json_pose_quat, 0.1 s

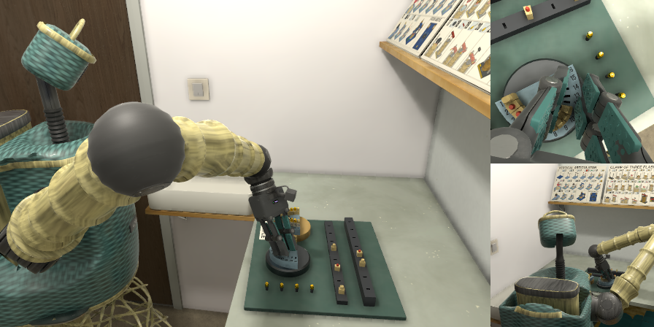R 630 -143 85, 30 -35 -88, -76 -65 0, 19. Base. Camera 555 -885 646, -2 91 -40, 100 0 -4
{"arm": {"position": [0.630, -0.143, 0.085], "rotation": [0.100, 0.883, -0.403, 0.218], "gripper": 0.019}, "base": [0.000, 0.000, 0.000]}

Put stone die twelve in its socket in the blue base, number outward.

{"arm": {"position": [0.630, -0.142, 0.088], "rotation": [0.101, 0.883, -0.404, 0.219], "gripper": 0.027}}
